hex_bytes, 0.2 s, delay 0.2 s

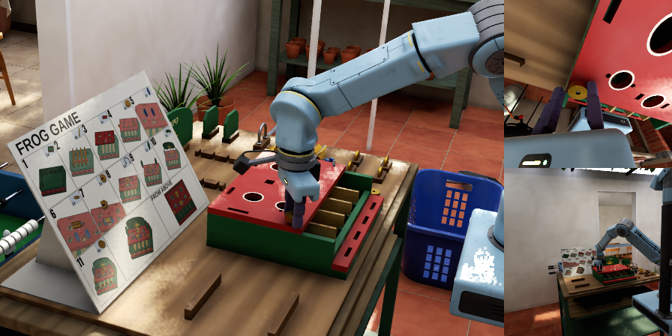R 100 618 1170, -1 100 0, -26 0 97, 36. Camera 730, 2 42 91, 100 -5 0

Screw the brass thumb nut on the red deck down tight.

85B7E08067F17FA2607F9
